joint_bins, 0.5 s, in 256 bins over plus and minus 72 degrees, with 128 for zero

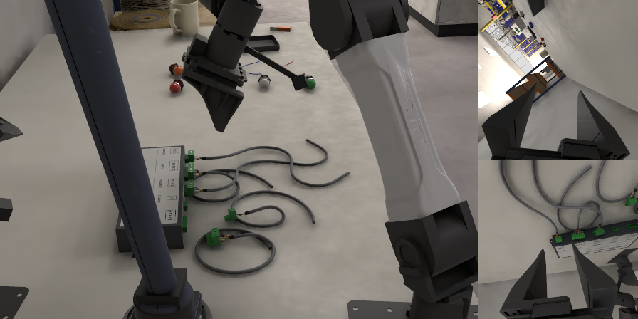R joints 35 35 65 68 66 -62, 411 -12 946, -7 44 -89, -99 -16 0, 50. L joints -36 -82 169 23 51 28, 268 300 960, 96 -7 -27, -12 76 -63, 75. Camera -453 -134 1346, 87 9 -48, 9 -100 -3

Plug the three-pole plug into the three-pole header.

128 128 128 129 128 128 171 128 128 128 128 128 128 255
